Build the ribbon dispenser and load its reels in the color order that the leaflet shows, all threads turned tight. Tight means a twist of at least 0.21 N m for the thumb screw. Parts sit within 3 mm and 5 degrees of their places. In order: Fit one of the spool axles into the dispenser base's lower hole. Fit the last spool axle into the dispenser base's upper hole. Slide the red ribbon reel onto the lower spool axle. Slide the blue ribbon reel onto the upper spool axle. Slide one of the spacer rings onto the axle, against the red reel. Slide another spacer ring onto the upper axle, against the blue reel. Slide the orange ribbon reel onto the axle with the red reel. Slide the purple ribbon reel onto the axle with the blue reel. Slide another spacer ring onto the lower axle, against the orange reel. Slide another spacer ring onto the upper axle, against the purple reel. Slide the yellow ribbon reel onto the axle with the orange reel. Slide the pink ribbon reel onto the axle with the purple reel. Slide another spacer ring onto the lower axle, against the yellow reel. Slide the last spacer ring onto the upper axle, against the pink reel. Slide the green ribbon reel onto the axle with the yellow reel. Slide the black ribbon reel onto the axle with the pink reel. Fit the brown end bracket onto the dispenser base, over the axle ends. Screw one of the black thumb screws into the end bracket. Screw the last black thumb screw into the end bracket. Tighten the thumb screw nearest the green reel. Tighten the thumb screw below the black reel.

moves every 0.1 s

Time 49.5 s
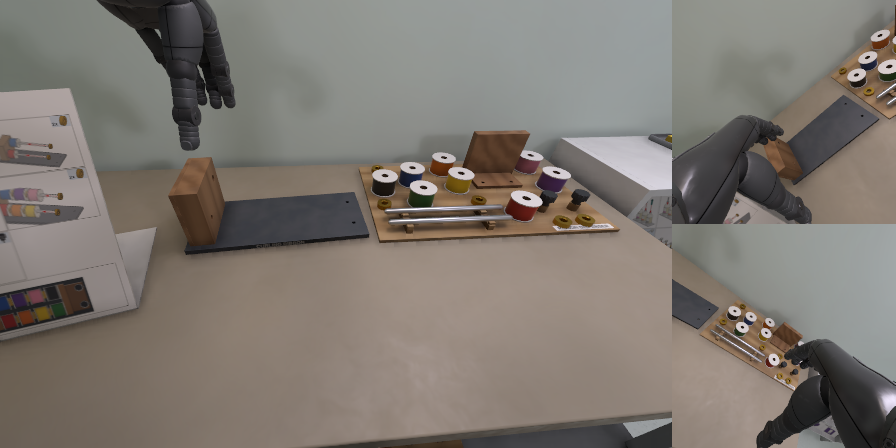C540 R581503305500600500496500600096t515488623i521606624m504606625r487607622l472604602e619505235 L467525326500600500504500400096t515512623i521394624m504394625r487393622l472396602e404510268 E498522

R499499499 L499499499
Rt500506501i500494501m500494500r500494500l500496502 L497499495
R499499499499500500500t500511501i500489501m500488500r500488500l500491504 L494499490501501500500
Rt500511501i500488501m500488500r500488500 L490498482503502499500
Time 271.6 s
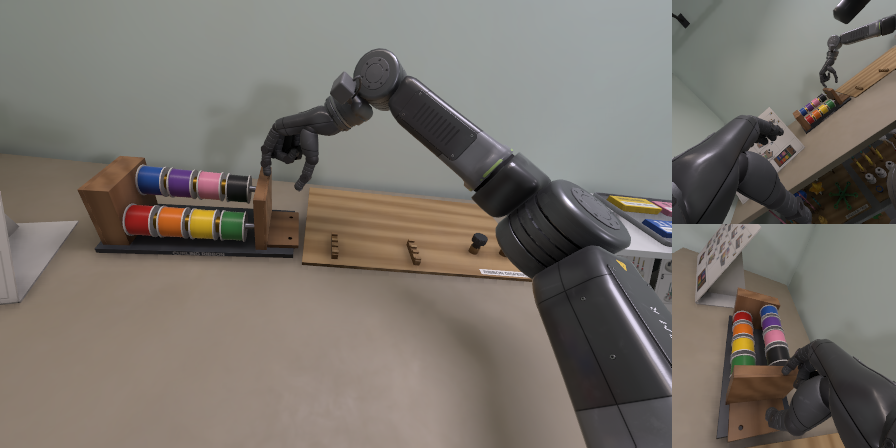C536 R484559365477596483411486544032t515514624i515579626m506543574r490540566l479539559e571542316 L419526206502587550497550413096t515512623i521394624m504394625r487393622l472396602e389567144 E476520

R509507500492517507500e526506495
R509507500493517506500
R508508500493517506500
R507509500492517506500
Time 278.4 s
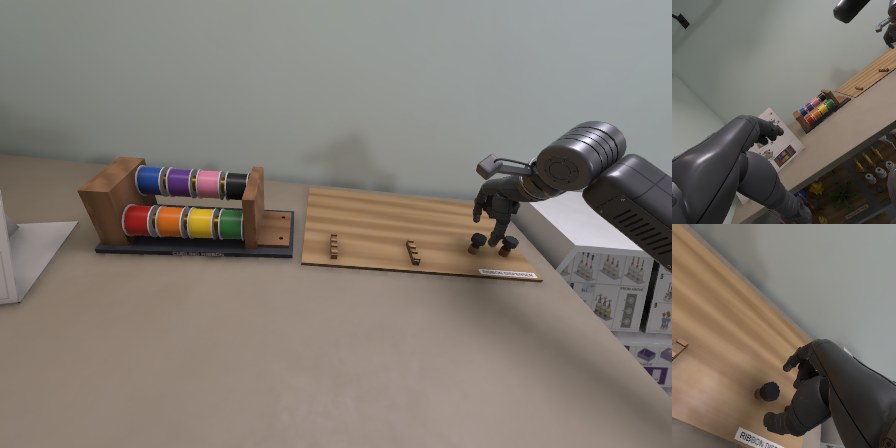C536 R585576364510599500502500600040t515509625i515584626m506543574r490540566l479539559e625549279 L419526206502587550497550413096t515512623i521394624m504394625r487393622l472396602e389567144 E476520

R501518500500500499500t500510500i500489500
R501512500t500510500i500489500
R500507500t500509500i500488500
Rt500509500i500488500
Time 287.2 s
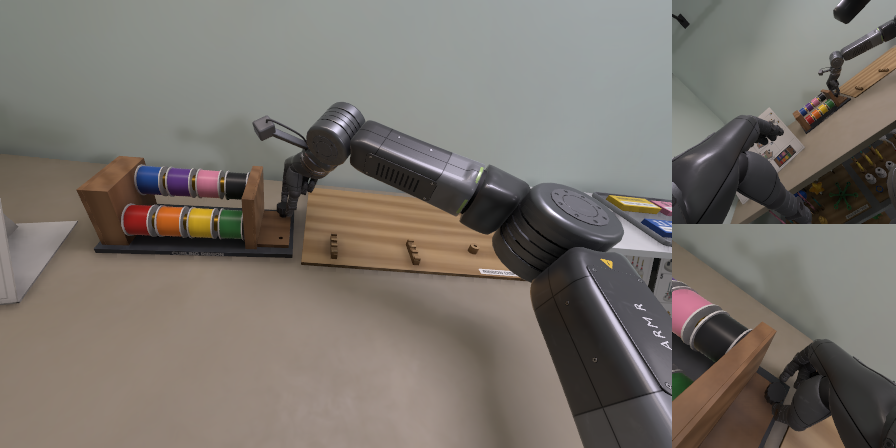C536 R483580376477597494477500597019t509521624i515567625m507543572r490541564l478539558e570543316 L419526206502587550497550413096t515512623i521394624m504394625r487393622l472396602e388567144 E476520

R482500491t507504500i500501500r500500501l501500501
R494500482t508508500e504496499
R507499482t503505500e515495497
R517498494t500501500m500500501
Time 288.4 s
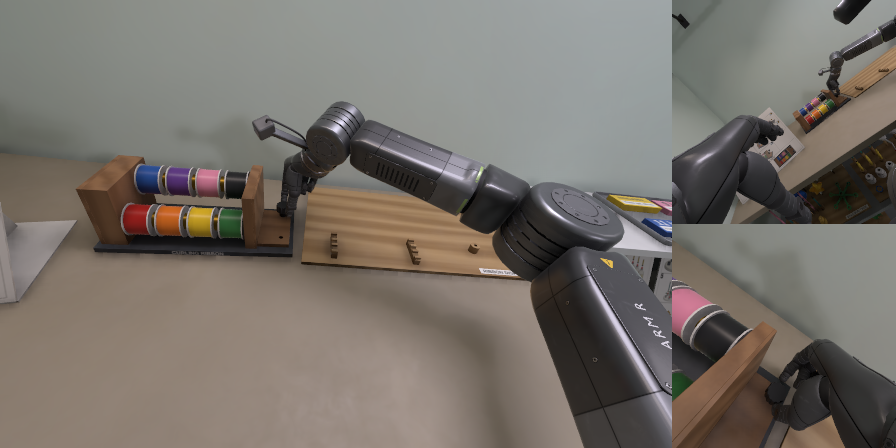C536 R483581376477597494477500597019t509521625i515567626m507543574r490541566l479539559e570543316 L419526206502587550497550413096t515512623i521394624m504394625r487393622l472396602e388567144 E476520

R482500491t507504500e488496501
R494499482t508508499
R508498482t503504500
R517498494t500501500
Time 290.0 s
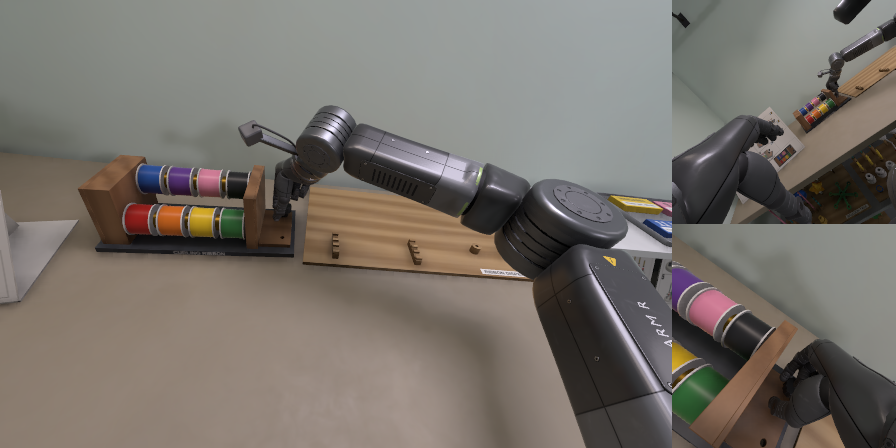C536 R481581370476597495476500597013t517527624i515568625m507543574r490541566l479539559e570542316 L419526206502587550497550413096t515512623i521394624m504394625r487393622l472396602e389567144 E476520

R521498503
R524500504i499497500
R521500508i499492499
R509500517i500489499
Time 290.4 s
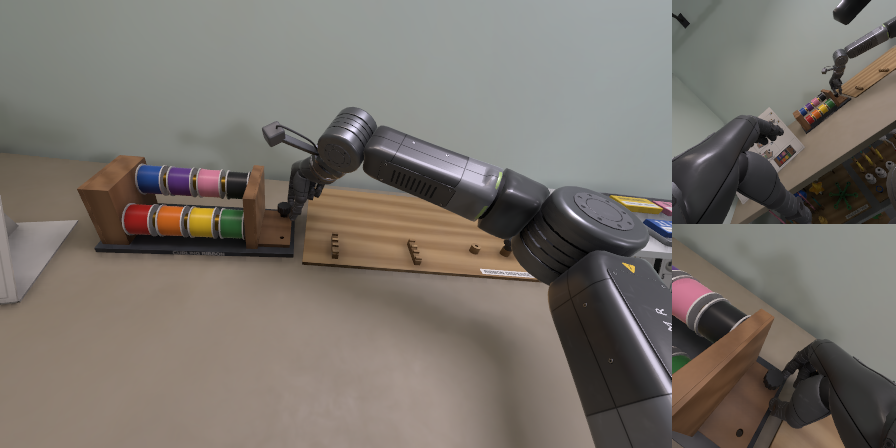C536 R488581373477597495477500597014t515526624i515568626m507543574r490541566l479539559e576543315 L419526206502587550497550413096t515512623i521394624m504394625r487393622l472396602e388566144 E476520

R494499517i500493499
R485500505i500499500
R482499496i500502500e485496502
R479499495e483496502
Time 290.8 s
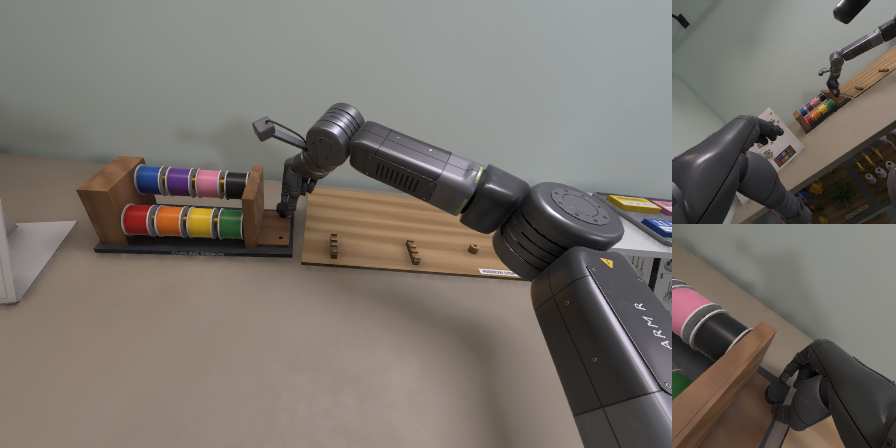C536 R483581376477597494477500597019t510521625i515566625m507543574r490541566l479539559e570543316 L419526206502587550497550413096t515512623i521394624m504394625r487393622l472396602e388567144 E476520

R482500491t506505500e488497501
R494500482t507508499e504498499
R508498482t503504499
R517498494t500501500
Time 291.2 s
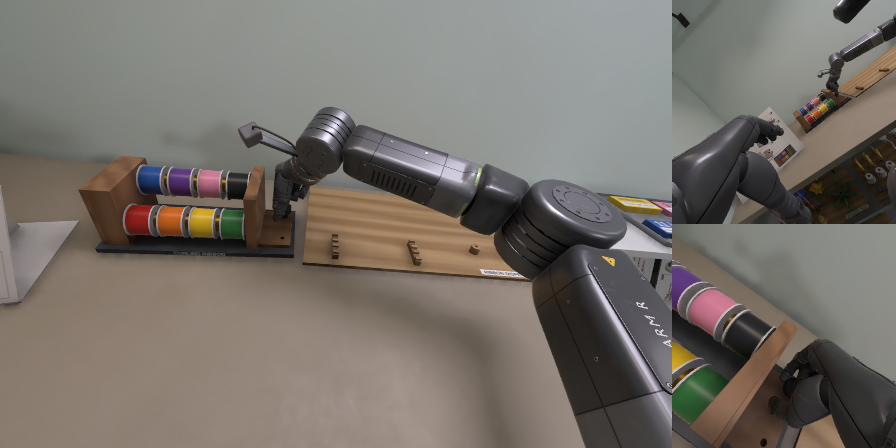C536 R481581370477597495476500597013t517528624i515568625m507543574r490541566l479539559e570542316 L419526206502587550497550413096t515512623i521394624m504394625r487393622l472396602e389567144 E476520

R521498504t499499500
R525500504t498499501
R521500507t499499500i499493499
R508500516i499489499
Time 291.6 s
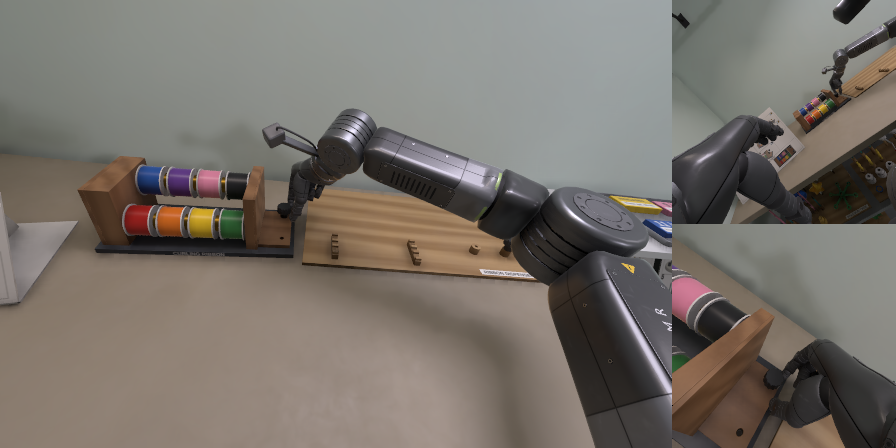C536 R488581373476597495477500597014t515526624i515569626m507543574r490541566l479539559e576543315 L419526206502587550497550413096t515512623i521394624m504394625r487393622l472396602e389567144 E476520

R494499517i500493499
R485499506i500499500
R482499496i500501500
R479499495i500502500e483496502
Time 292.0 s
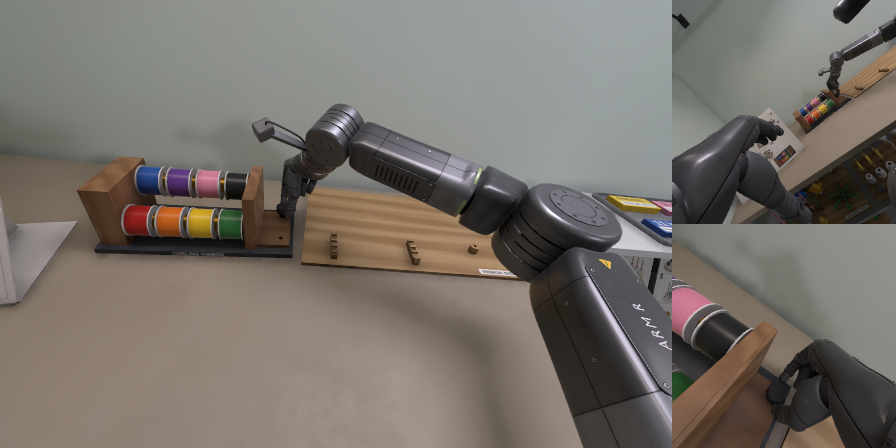C536 R483581376477597494476500597018t510521624i515566625m507543574r490541566l479539559e570543316 L419526206502587550497550413096t515512623i521394624m504394625r487393622l472396602e389567144 E476520

R483500492t506505500
R494499483t506508500
R508499482t503504500
R517497493t500501500
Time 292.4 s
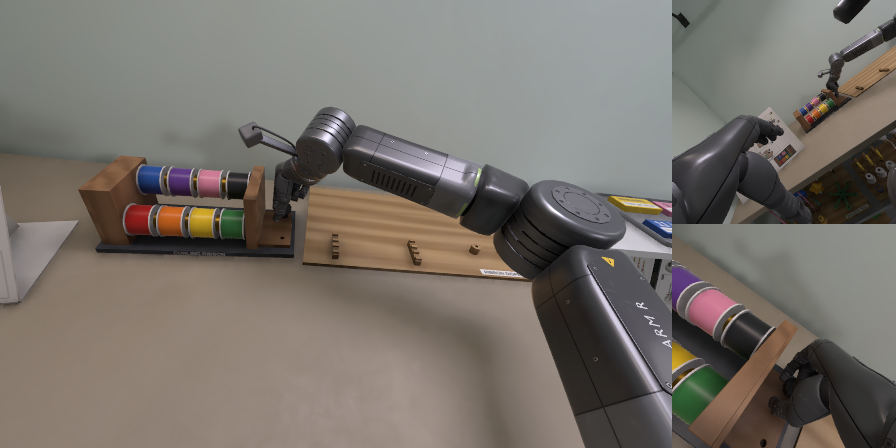C536 R481581370476597495477500597013t516527624i515568625m507543574r490541566l479539559e570542316 L419526206502587550497550413096t515512623i521394624m504394625r487393622l472396602e389567144 E476520

R520498503t499499500
R524500504
R523500501t499499500i499493499
Ri499489499
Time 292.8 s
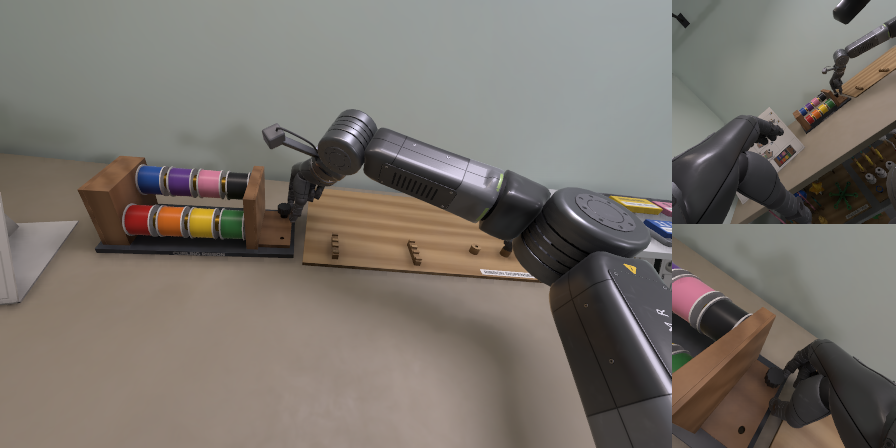C536 R489581372476597495477500597015t515527624i514571626m507543574r490541566l479539559e576543314 L419526206502587550497550413096t515512623i521394624m504394625r487393622l472396602e389567144 E476520

R504499498i500490499
Ri501493499
hold
R498499506
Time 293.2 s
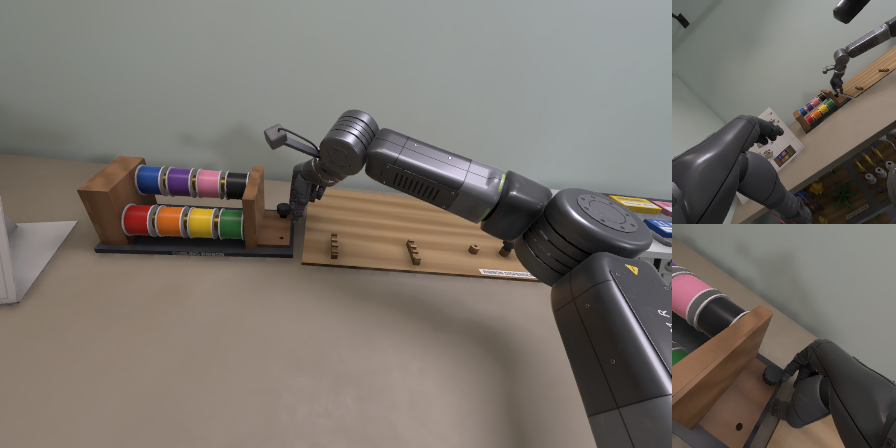C536 R489581372477597495477500597013t515526624i515567626m507543574r490541566l479539559e577543314 L419526206502587550497550413096t515512623i521394624m504394625r487393622l472396602e389567144 E476520

R496499517
R491499517e482498504
R486499505i500502500
R482498496i500504500
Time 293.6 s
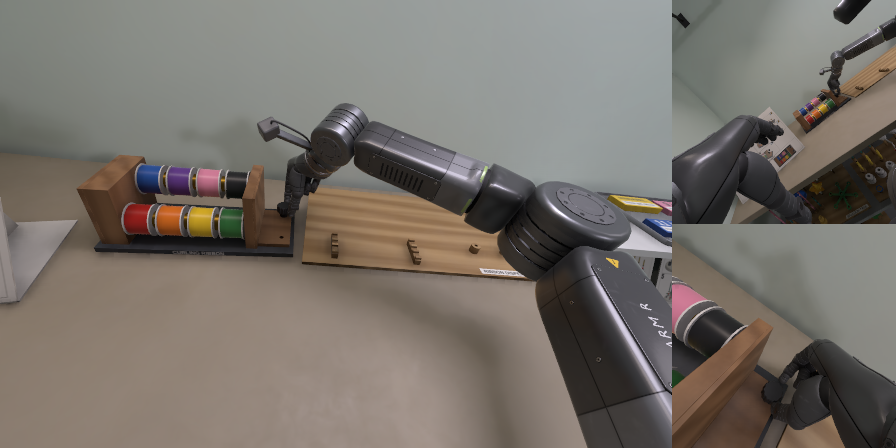C536 R485581376477597494477500597015t510523624i515564625m507543574r490541566l479539559e571542316 L419526206502587550497550413096t515512623i521394624m504394625r487393622l472396602e389567144 E476520

R479498495t504503500
R482499492t507505500
R494499482t507508499
R508499481t503504499
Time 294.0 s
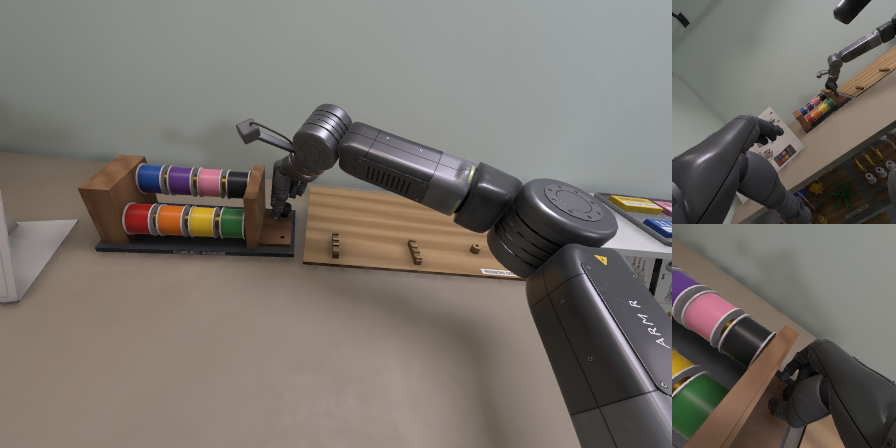C536 R480581372477597494476500597014t516526624i515567625m507543574r490541566l479539559e568542316 L419526206502587550497550413096t515512623i521394624m504394625r487393622l472396602e389566144 E476520

R517498493t499501500
R521499504t498499500
R525500505i499498500e517499496
R523500509
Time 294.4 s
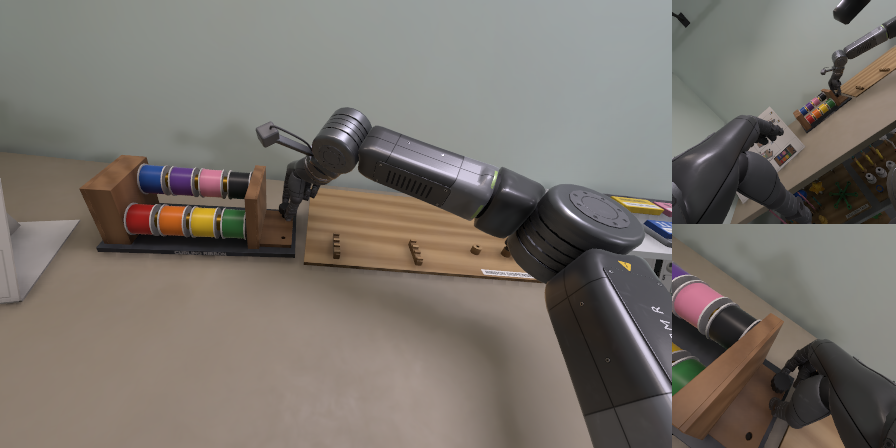C536 R487581372477597495476500597017t515527624i515575626m507543574r490541566l479539559e575542315 L419526206502587550497550413096t515512623i521394624m504394625r487393622l472396602e389567144 E476520

R510500517i499490499
R494500517i500493499
R484500505i500499500
R481499495
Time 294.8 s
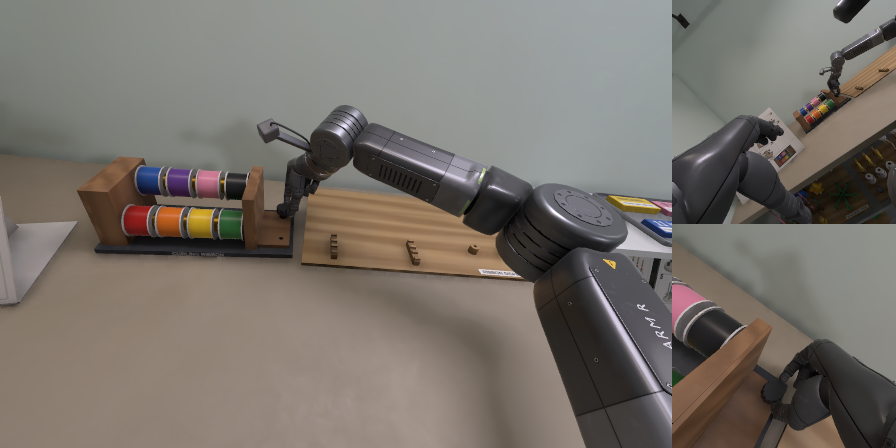C536 R485581377477597494477500597016t510524624i515566625m507543574r490541566l479539559e571543316 L419526206502587550497550413096t515512623i521394624m504394625r487393622l472396602e389567144 E476520

R479499495
R483500492t507505500i500501500
R495500483t507508500
R508499482t503504500
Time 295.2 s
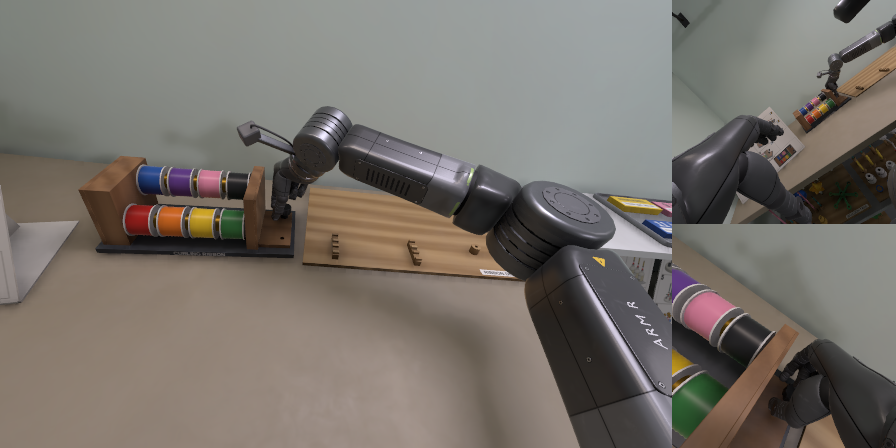C536 R480582371477597494477500597013t517527624i515567625m507543574r490541566l479539559e568543316 L419526206502587550497550413096t515512623i521394624m504394625r487393622l472396602e389567144 E476520

R516498493t499500500e516497497
R520498503e515498497
R524499504e518500496
R522499508i499493499
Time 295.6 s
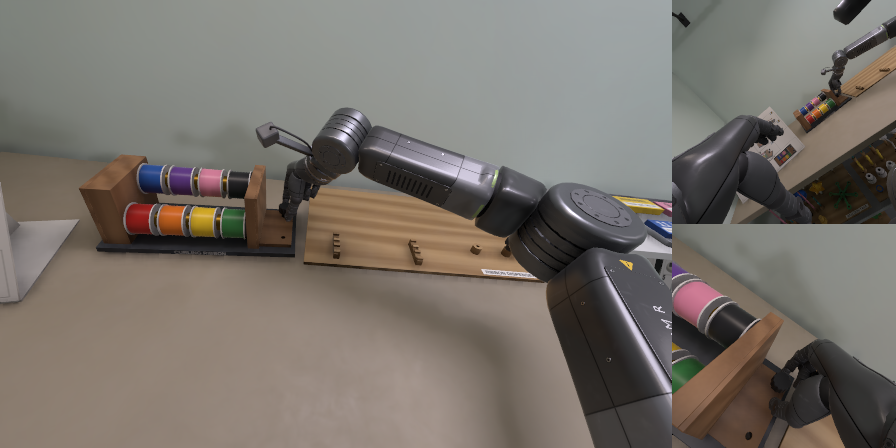C536 R487581372477597495477500597017t515527624i515575626m507543574r490541566l479539559e575542315 L419526206502587550497550413096t515512623i521394624m504394625r487393622l472396602e389566144 E476520

R509499517i499489498
R494499517i500492499
R485500505i500499500
R482499496i500502500
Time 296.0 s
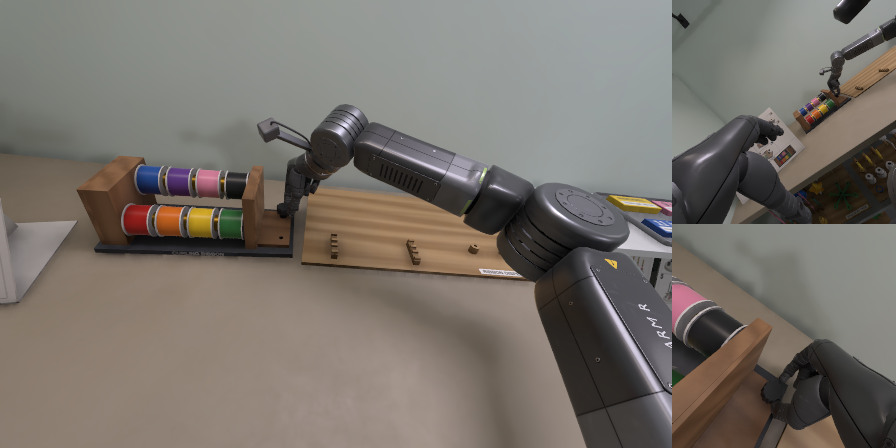C536 R485581376477597494477500597015t511524624i515566625m507543574r490541566l479539559e571543316 L419526206502587550497550413096t515512623i521394624m504394625r487393622l472396602e389567144 E476520

R479499496i500502500
R482500492t506505500
R494500482t507508499
R508499481t503505499e515496497
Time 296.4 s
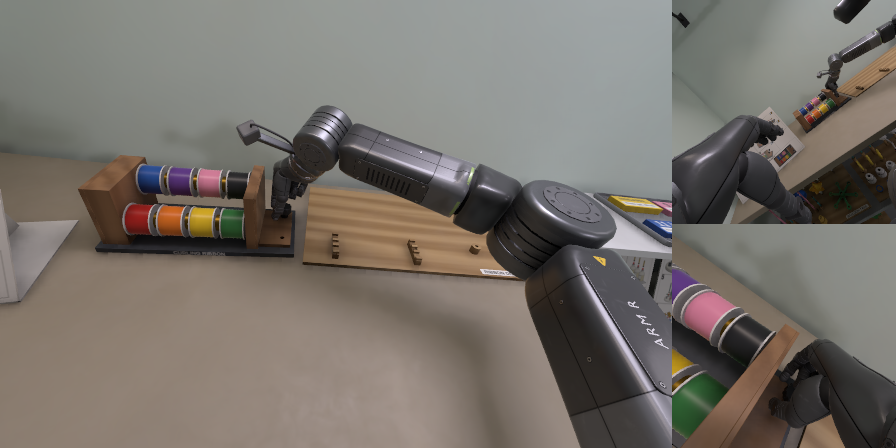C536 R480582371477597494477500597013t516527624i515567625m507543574r490541566l479539559e568542316 L419526206502587550497550413096t515512623i521394624m504394625r487393622l472396602e389567144 E476520

R517498494t500501500e516497497
R520498503t499499500e515500497
R524500505t498499500e517502497
R522499508t499499500i499493499
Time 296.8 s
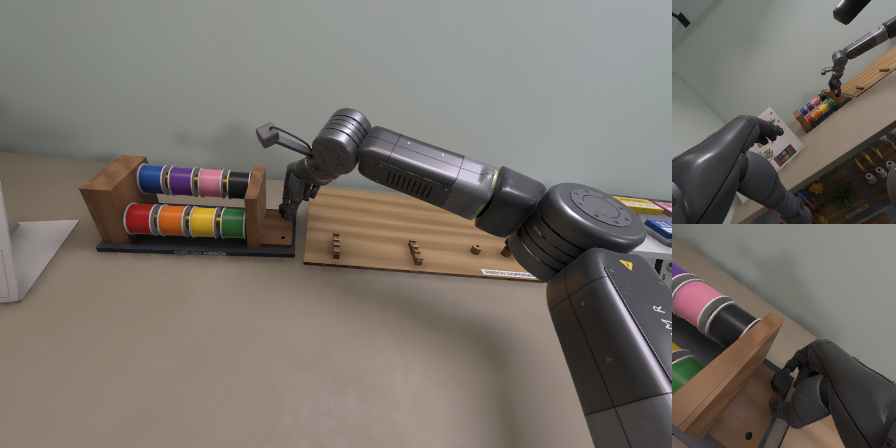C536 R487581372477597495477500597017t515527624i515575626m507543574r490541566l479539559e575541315 L419526206502587550497550413096t515512623i521394624m504394625r487393622l472396602e389566144 E476520

R509499517i499489498
R494498517i500493499
R485500505i500499500
R482500495i500501500
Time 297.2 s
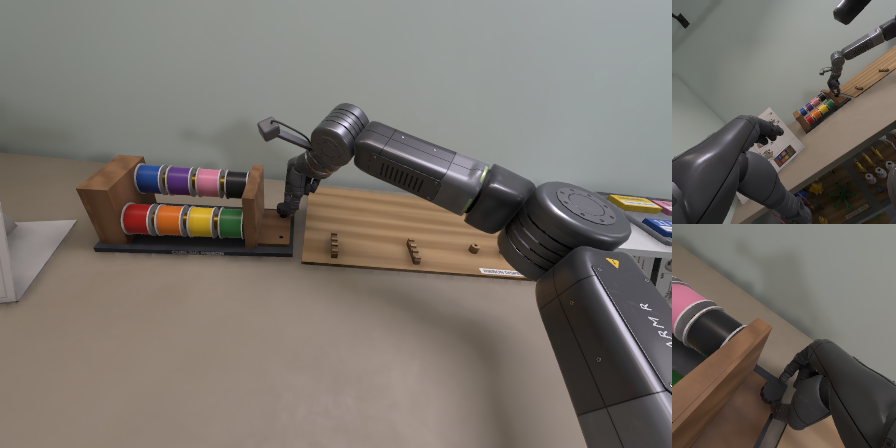C536 R485581376477597494477500597016t510524624i515566625m507543574r490541566l479539559e571542316 L419526206502587550497550413096t515512623i521394624m504394625r487393622l472396602e389566144 E476520

R478500495i500502500
R482500492t506505500
R494499483t507508500
R508499482t503504500e515495497
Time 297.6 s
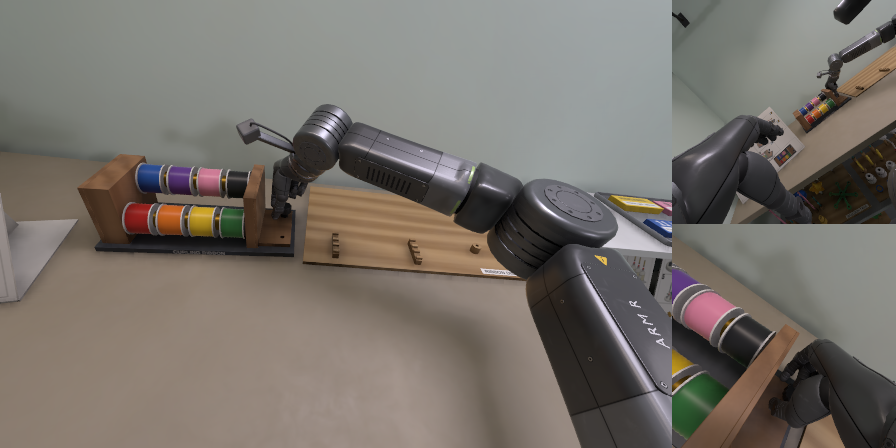C536 R480581371477597494477500597013t516527624i515567625m507543574r490541566l479539559e568542316 L419526206502587550497550413096t515512623i521394624m504394625r487393622l472396602e389566144 E476520

R517498493t499500500
R521498503
R524500505
R522500509i499494499
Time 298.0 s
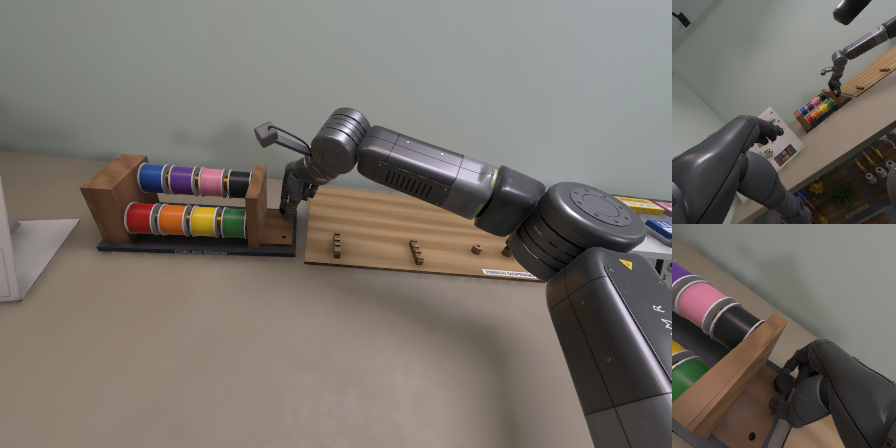C536 R486581371476597495476499597018t515527624i516576626m507543574r490541566l479539559e575541315 L419526206502587550497550413096t515512623i521394624m504394625r487393622l472396602e389566144 E476520

R512500518i499489499
R496499517i500491499
R485500505i499499500
R481499496i500502500
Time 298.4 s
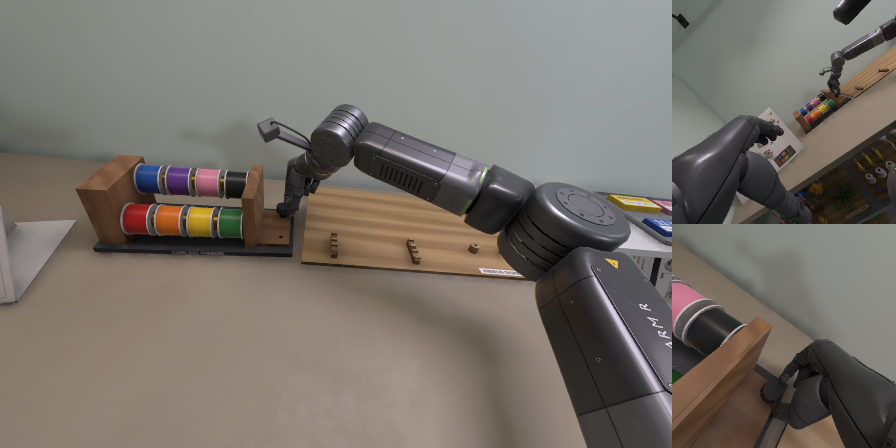C536 R485581376477597494477500597014t509525624i515565625m507543574r490541566l479539559e571542316 L419526206502587550497550413096t515512623i521394624m504394625r487393622l472396602e388566144 E476520

R478499495t504501500
R481499491t509503500
R493499482t510508499e504494498
R507499482
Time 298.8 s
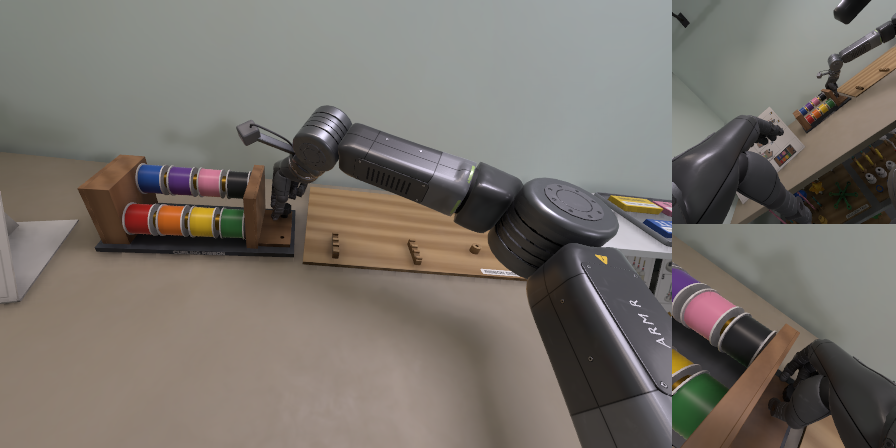C536 R480582371477597494477500597013t517527624i515567625m507543574r490541566l479539559e568542316 L419526206502587550497550413096t515512623i521394624m504394625r487393622l472396602e389567144 E476520

R517497493t500501500
R521499503t498499500
R524500504t498499501
R524500510
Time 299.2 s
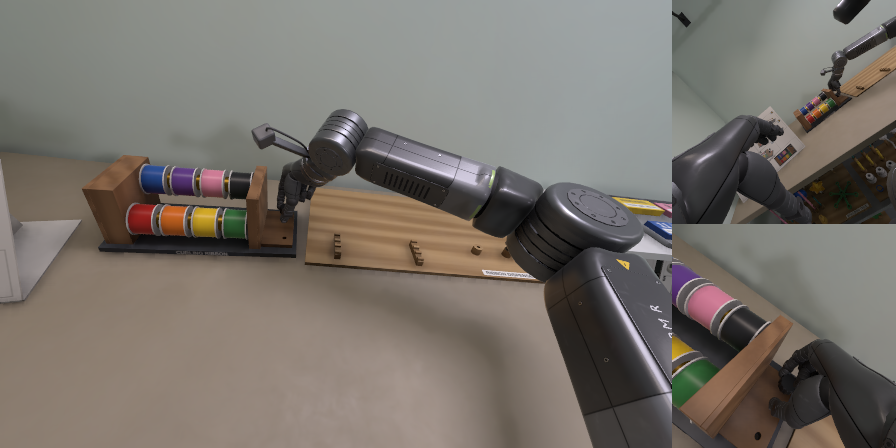C536 R485581371476597494474499597017t516526624i519574627m507543574r490541566l479539559e575542315 L419526206503587550497550413096t515512623i521394624m504394625r487393622l472396602e390567144 E476520

R518501522i497494499
R505501521i497489499
R486499505i499496500
R479498495i499500500
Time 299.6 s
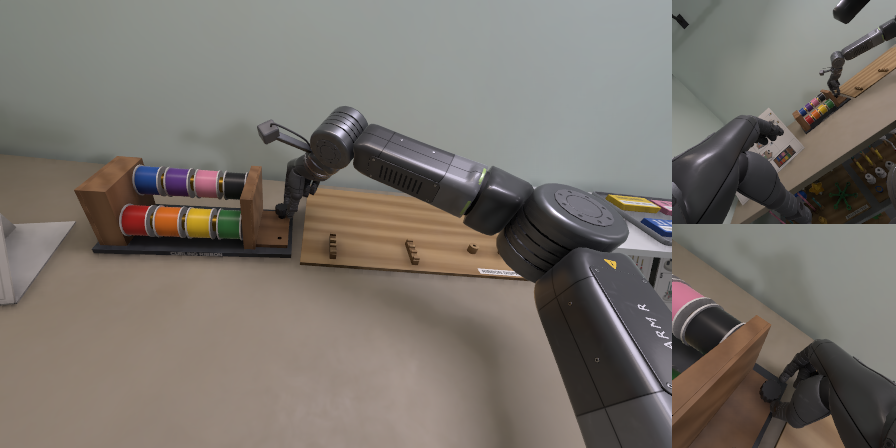C536 R485582376477597494477500597015t511524625i515566626m507543574r490541566l479539559e571543316 L419526206502587550497550413096t515512623i521394624m504394625r487393622l472396602e388567144 E476520

R477498495i500501500
R485499496t507503500
R503499494t509508499i500501500e506497499
R515499494t505506499e516497497
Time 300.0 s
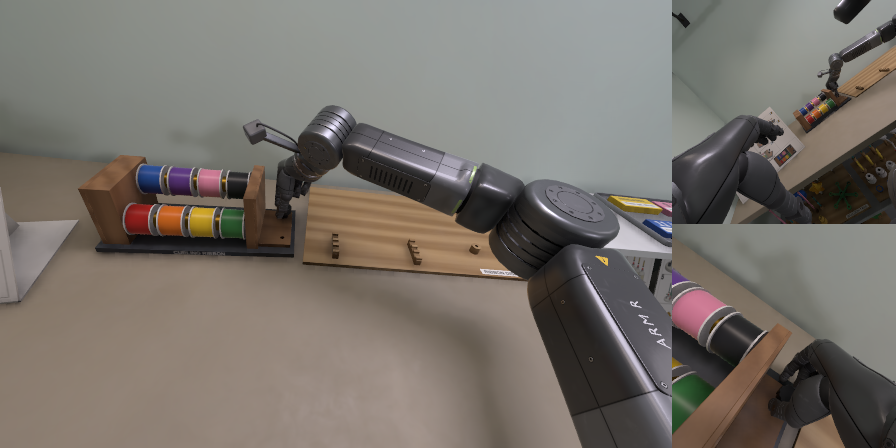C536 R482582374477597494477500597014t517526625i515567626m507543574r490541566l479539559e569542316 L419526206502587550497550413096t515512623i521394624m504394625r487393622l472396602e389566144 E476520

R512498495t502504499
hold
R501500499t499501499
Rt498499500
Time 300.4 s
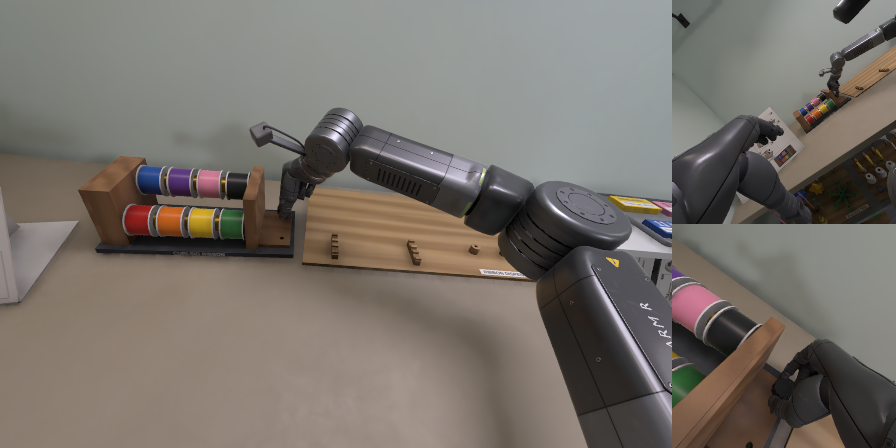C536 R484582374477597494477500597013t518528624i515569626m507543574r490541566l479539559e571542316 L419526206502587550497550413096t515512623i521394624m504394625r487393622l472396602e389567144 E476520

R501496500t497493500i500504499
R502489500t497486500i500511499
R505483499t498482500i500517499
R511480498i500513500
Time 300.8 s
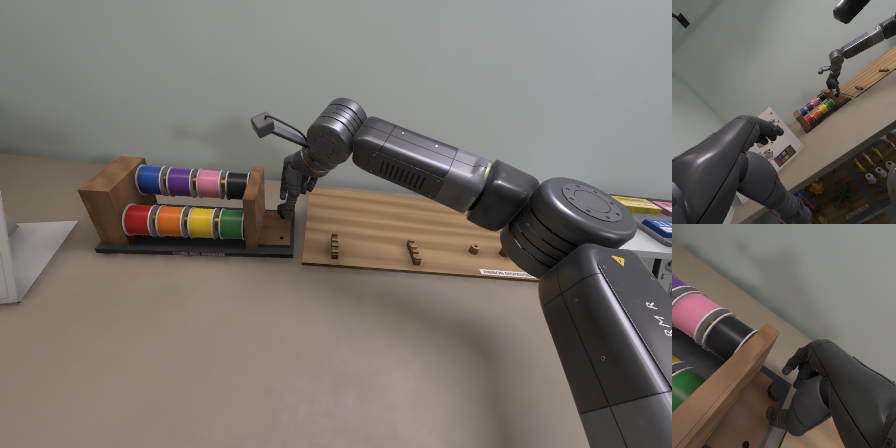C536 R485577374477597494477500597035t515513624i515582625m507543574r490541566l479539559e572541315 L419526206502587550497550413096t515512623i521394624m504394625r487393622l472396602e389567144 E476520

R521481498500501500500
R531485498
R541491497500503498500e530496491
R550494496500505497500e535496488
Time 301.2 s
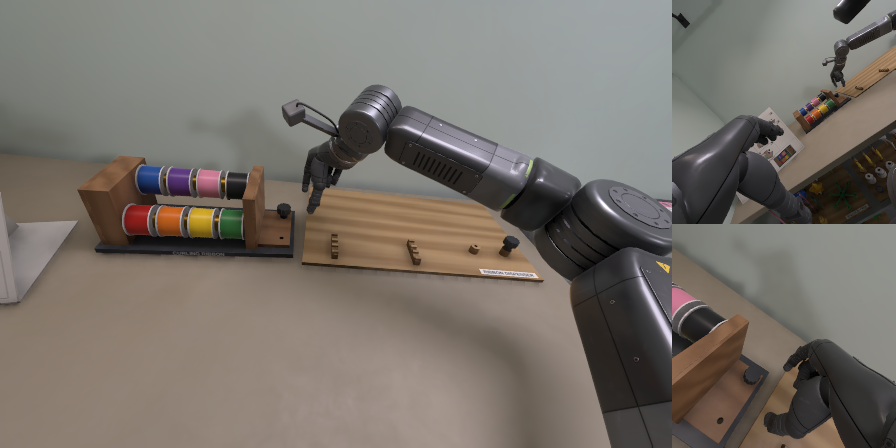C536 R498572373478597496480500598041t515508624i515586625m507543574r490541566l479539559e581539313 L419526206502587550497550413096t515512623i521394624m504394625r487393622l472396602e389567144 E476520

R555495495499506496500e536498486
R556497495499507495500e534499485
R557498495500508494500
R557500495500509493500
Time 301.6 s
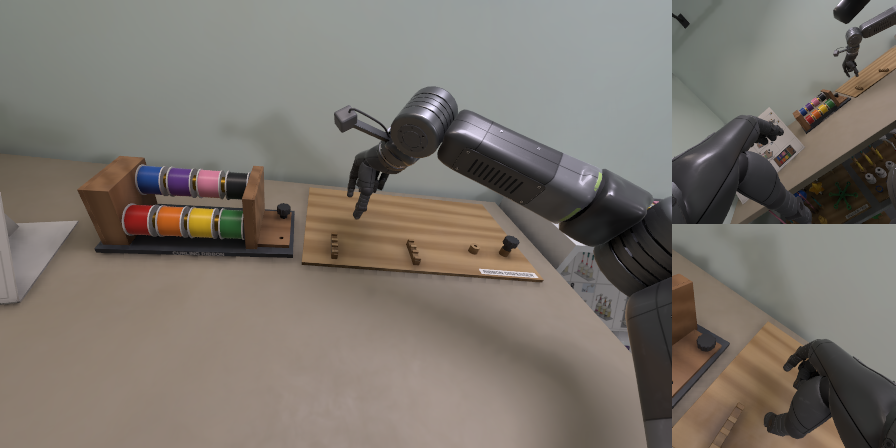C536 R522572371485599497491501600041t515508624i515586625m507543574r490541566l479539559e596538306 L419526206502587550497550413096t515512623i521394624m504394625r487393622l472396602e389567144 E476520

R557500495499509493500
R557499495499509494500
R556499495500509494500
R556500495500508493500
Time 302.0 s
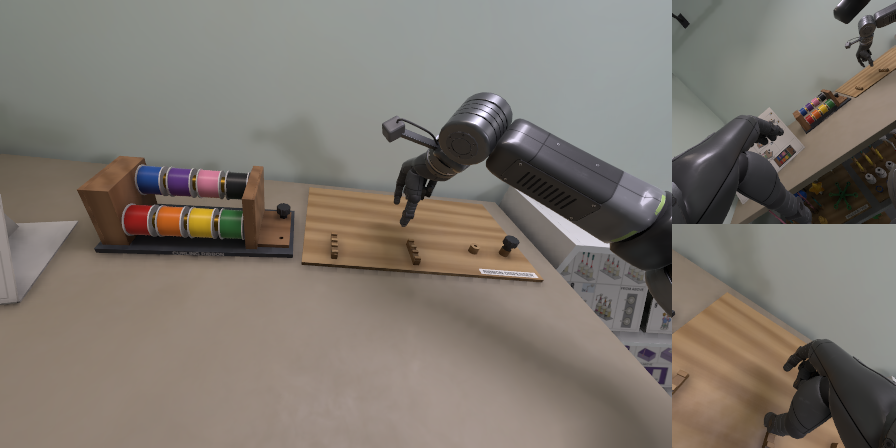C536 R545572369493600498504502600041t515508624i515586625m507543574r490541566l479539559e607541299 L419526206502587550497550413096t515512623i521394624m504394625r487393622l472396602e389567144 E476520

R557500495499508493500e524504480
R556500495499509494500e522504480
R557500495500509494500e521506479
R556501495500509494500
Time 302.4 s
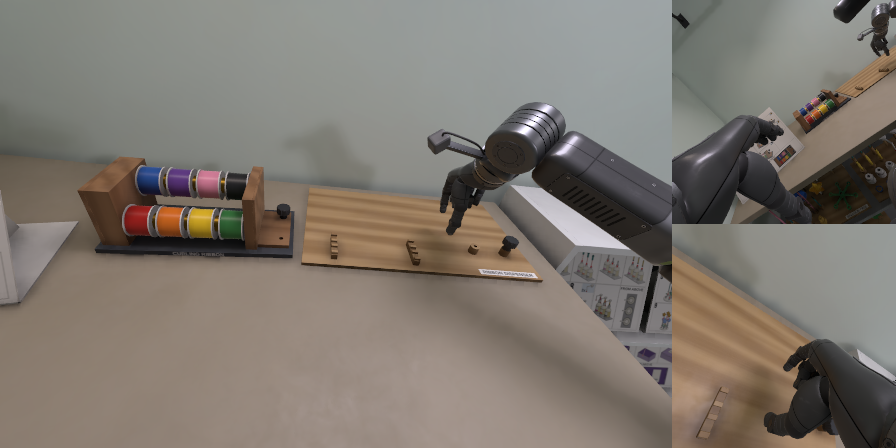C536 R569573367502600498516502599041t514508624i515586625m507543574r490541566l479539559e617544290 L419526206502587550497550413096t515512623i521394624m504394625r487393622l472396602e389567144 E476520

R556500495500508494500
R556501495500508494500
R552501496500506495500
R547500496499504496500
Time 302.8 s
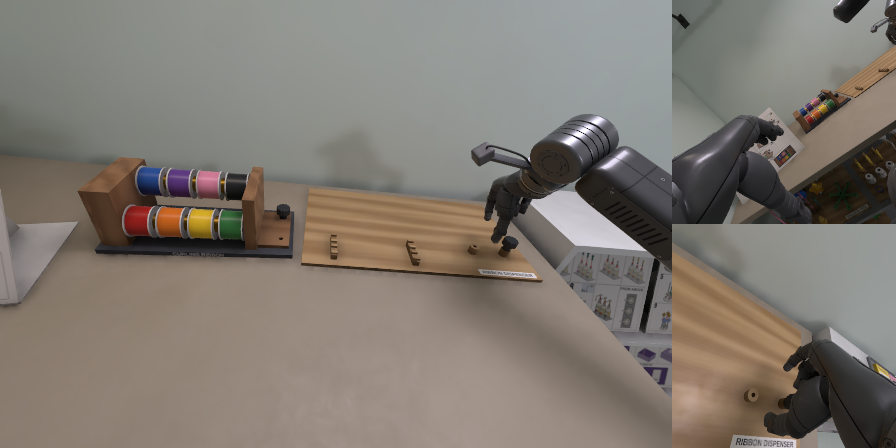C536 R591574365508600497526500597041t514508624i515586625m507543574r490541566l479539559e624548282 L419526206502587550497550413096t515512623i521394624m504394625r487393622l472396602e388567144 E476520

R539500497500503498500
R531500498500502499500
R520500498
R508499499
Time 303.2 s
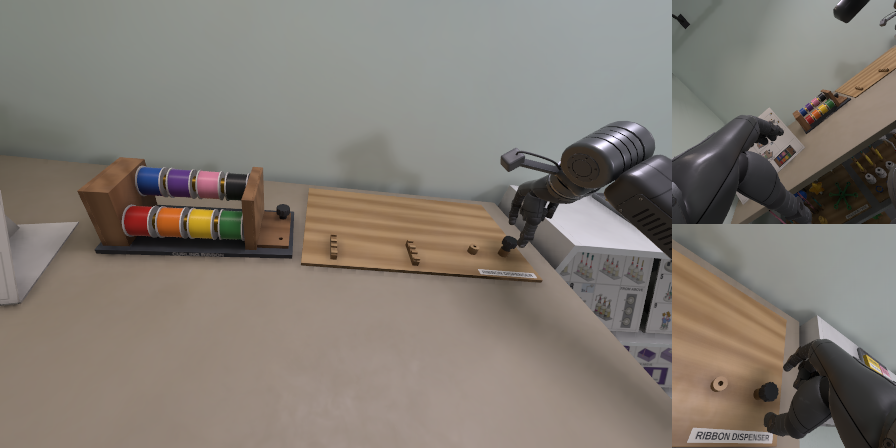C536 R603574365510599497528501596041t514508624i515586625m507543574r490541566l479539559e627550277 L419526206502587550497550413096t515512623i521394624m504394625r487393622l472396602e388567144 E476520

hold
R499498500
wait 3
R498499500
hold
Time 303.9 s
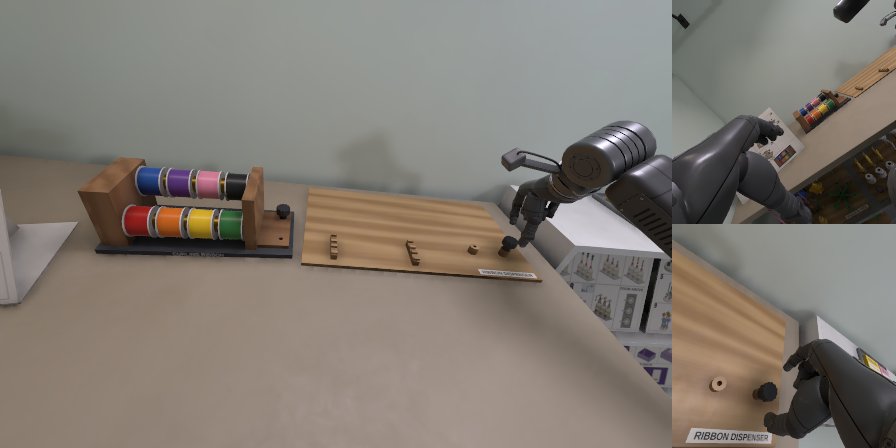C536 R603574365510599497528500596041t515508624i515586625m507543574r490541566l479539559e627551277 L419526206502587550497550413096t515512623i521394624m504394625r487393622l472396602e388567144 E476520

hold
R500499499
hold
R500500499t500504500i500496500
R500507499t500509500i500491500
R500515499t500512500i500487500
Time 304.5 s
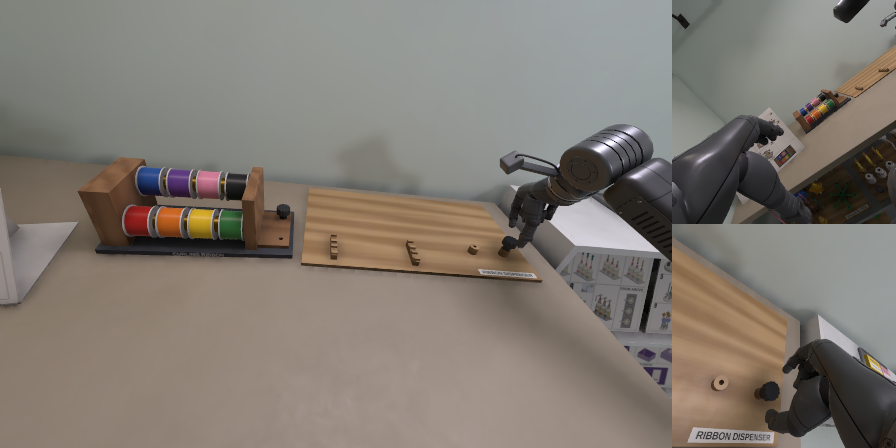C536 R603576364510599497528500596032t514514624i515579625m507543574r490541566l479539559e627551277 L419526206502587550497550413096t515512623i521394624m504394625r487393622l472396602e388567144 E476520

R500517499t500511500i500488500
R500513499t500509500i500488500
R500506499t500508500i500490500
R500502499t501508500i500495500
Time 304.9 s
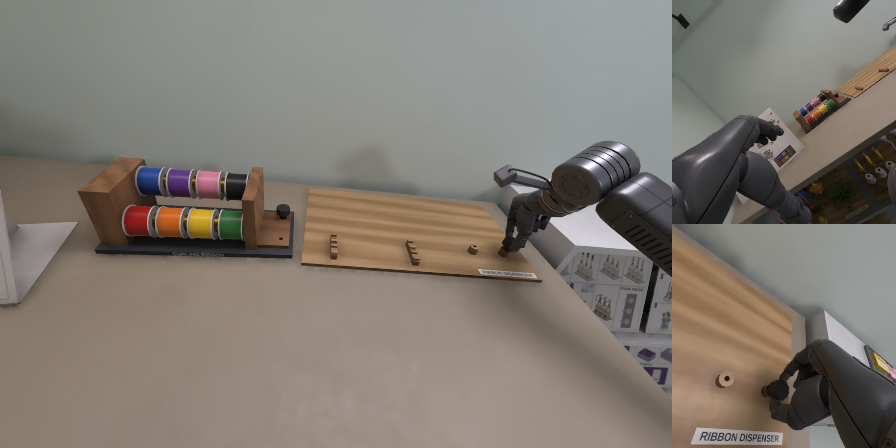C536 R603581364510599497528500596014t514525624i515566625m507543574r490541566l479539559e628552275 L419526206502587550497550413096t515512623i521394624m504394625r487393622l472396602e388567144 E476520

Rt501499500
R500499500t501501499i501494498m500500499r500500499l500500499
R500496500t501505498i502490497m500500497r500500497l500500497
R500491500t501509498i502490497
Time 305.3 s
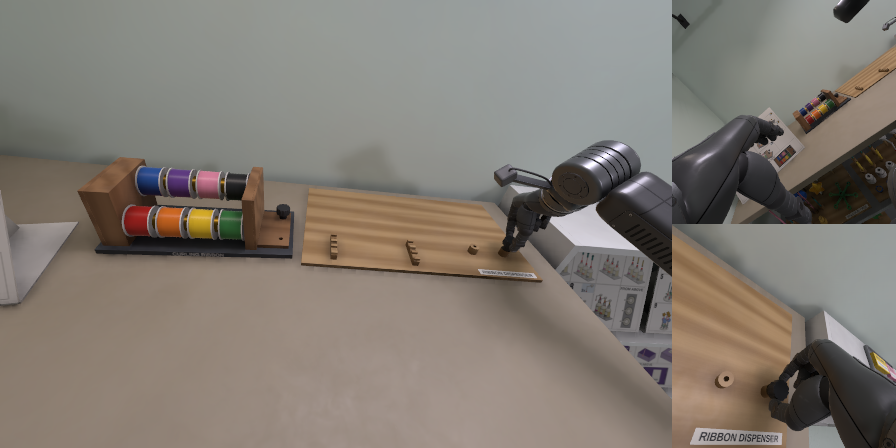C536 R603580364510599497528500596013t515525624i516564625m507543572r490541564l479539557e628552275 L419526206502587550497550413096t515512623i521394624m504394625r487393622l472396602e388567144 E476520

R498484499t500510498i501491498m500500497r500500497l501501497
R494479499501500499500m500500497r500500497l501501498
R485480499501499499500i501491498m500500497l501501498
R476485498t501510498i502490497m500500497r500500497l500500498
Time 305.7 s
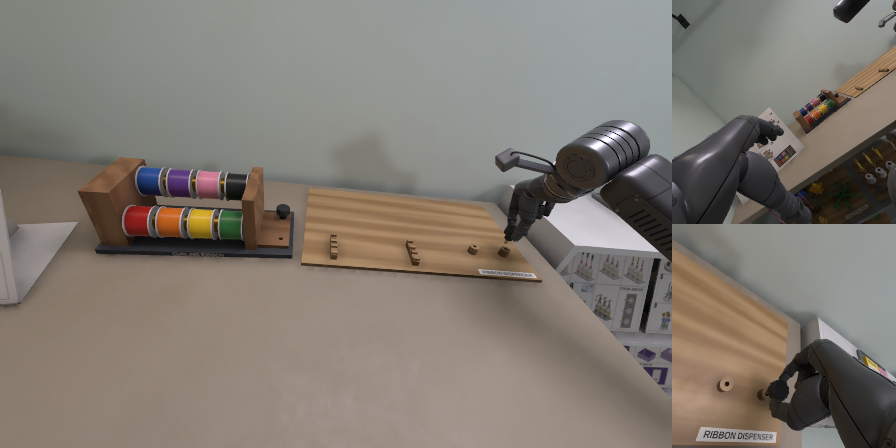C536 R599573364511599498527499596013t515526624i515564625m507544568r490540561l479540555e627550277 L419526206502587550497550413096t515512623i521394624m504394625r487393622l472396602e388567144 E476520

R465490497500497500500m500500497l500500498
R457493497500495500500i501490497m500500497r500501497l500500498e490491515
R451497496499492500500e488489517
R446498496499490500500m500501497r500501498l500501498e487488517
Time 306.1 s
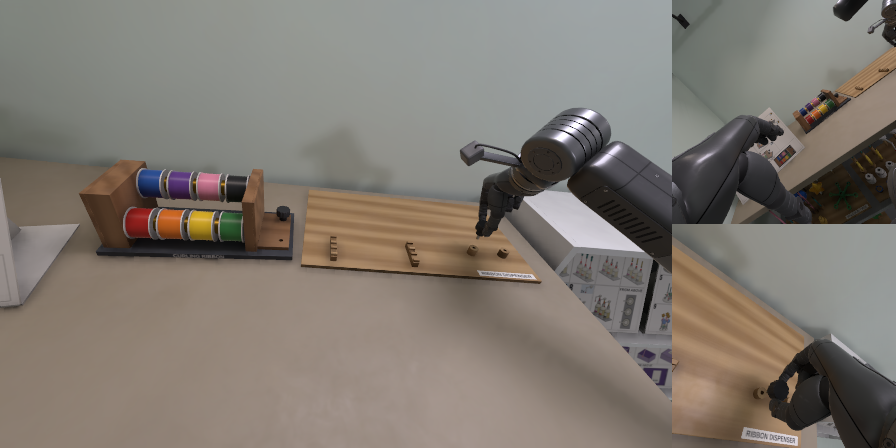C535 R581572363511599498519500598013t515526624i515564625m507544565r490541558l479540552e622548284 L418527207502587550497550413096t515512623i521394624m504394625r487393622l472396602e389568144 E476520

R445500496500489500500e485490517 Le498499502
R444501496500487501500e484490518
R446502496500487501500r499501499
R446500495500488501500
